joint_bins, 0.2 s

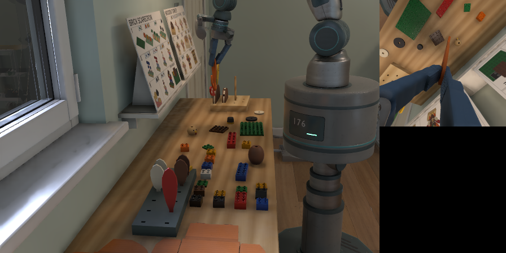R joints 70 13 125 10 30 38, 204 -425 276, 14 -15 -98, 88 -42 20, 5. Torso joints 193. Base. Camera 1412 794 569, -63 -71 -31, -74 67 -4

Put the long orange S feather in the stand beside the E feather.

148 139 116 126 139 131 0 128 128 128 128
